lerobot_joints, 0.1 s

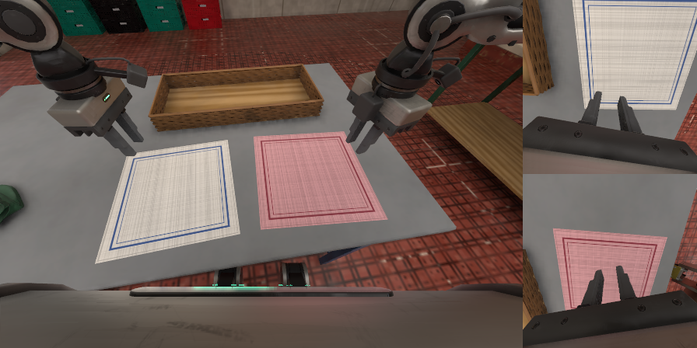R joints 125 51 -122 120 -73 76 -51, 376 -205 902, 0 0 -100, -93 -37 0, 24. L joints 114 67 -108 120 100 -89 -39, 372 275 902, 0 0 -100, -100 1 0, 30. Torso joints 312. Base. Head 0 56. Camera 111 0 1173, 56 0 -83, 0 -100 0
{"right_j1.pos": 124.9, "right_j2.pos": 50.5, "right_j3.pos": -122.3, "right_j4.pos": 119.6, "right_j5.pos": -73.0, "right_j6.pos": 76.5, "right_j7.pos": -51.1, "right_grip.pos": 22, "left_j1.pos": 113.7, "left_j2.pos": 66.6, "left_j3.pos": -108.2, "left_j4.pos": 119.8, "left_j5.pos": 99.7, "left_j6.pos": -88.7, "left_j7.pos": -39.2, "left_grip.pos": 27, "t1.pos": 312.0, "forward.pos": 0.0, "left.pos": 0.0, "turn_left.pos": 0.0, "pan.pos": 0.0, "tilt.pos": 56.0}

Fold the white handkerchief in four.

{"right_j1.pos": 125.0, "right_j2.pos": 50.7, "right_j3.pos": -122.3, "right_j4.pos": 119.7, "right_j5.pos": -73.1, "right_j6.pos": 76.5, "right_j7.pos": -51.1, "right_grip.pos": 22, "left_j1.pos": 113.7, "left_j2.pos": 66.5, "left_j3.pos": -108.2, "left_j4.pos": 119.8, "left_j5.pos": 99.7, "left_j6.pos": -88.7, "left_j7.pos": -39.1, "left_grip.pos": 27, "t1.pos": 312.0, "forward.pos": 6.7, "left.pos": 0.6, "turn_left.pos": 3.9, "pan.pos": 0.0, "tilt.pos": 55.9}
